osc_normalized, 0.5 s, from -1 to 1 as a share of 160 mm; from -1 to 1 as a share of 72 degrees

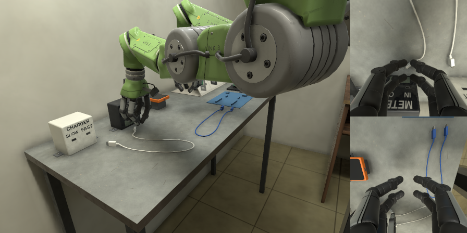R 468 -199 120, 0 0 -100, -100 -1 0, 21, tips 18 -18 146, 18 18 146, -18 18 146, -18 -18 146. L 558 2 47, 15 0 -99, 1 100 0, 5, tips 18 10 146, 18 -10 146, -18 -10 146, -18 11 146. Base. Camera 26 495 343, 55 -74 -38, -82 -57 -5

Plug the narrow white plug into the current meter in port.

[0.000, 0.000, 0.000, 0.000, 0.000, 0.000, 0.66, 0.000, 0.000, 0.000, 0.000, 0.000, 0.000, 0.000, 0.000, 0.000, 0.000, 0.000, 0.000, 0.057, -0.005, 0.000, 0.000, 0.000, 0.000, 0.92, 0.000, 0.028, 0.015, 0.000, -0.044, 0.023, 0.000, -0.042, 0.023, 0.000, 0.043, 0.023, 0.000, 0.000, 0.000]
